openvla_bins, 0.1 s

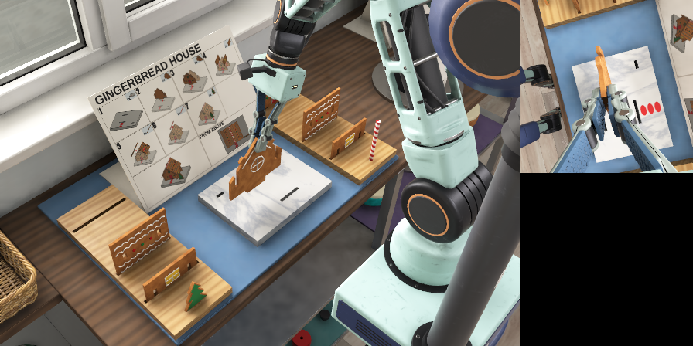R -3 -68 1241, -24 82 52, -71 -51 48, 6. Base. Camera 1052, 0 -70 -71

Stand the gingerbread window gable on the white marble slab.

144 130 137 127 129 127 0 128 128 128
